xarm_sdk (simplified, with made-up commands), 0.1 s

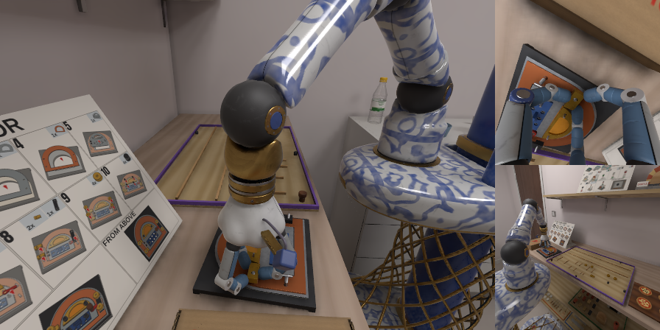R 461 383 26, 0 0 -100, 100 -7 0, 21, tips 0 -19 132, 16 9 132, -16 9 132. Base. Camera 451 669 348, 5 -90 -42, -100 -6 1
arm.set_servo_cartesian([461.3, 383.3, 26.1, -179.9, -0.3, 86.3])
arm.set_gripper_position(127)
arm.move_thumb(0.0, -18.9, 131.9)
arm.move_index(16.2, 9.3, 132.1)
arm.move_middle(-15.9, 9.0, 132.1)
base.move(0.0, 0.0, 0.0)

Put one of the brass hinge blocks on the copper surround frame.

arm.set_servo_cartesian([461.2, 383.4, 22.5, -179.9, -0.3, 86.3])
arm.set_gripper_position(106)
arm.move_thumb(0.0, -16.3, 130.5)
arm.move_index(14.9, 6.7, 131.0)
arm.move_middle(-16.3, 8.0, 131.6)
base.move(0.0, 0.1, 0.0)
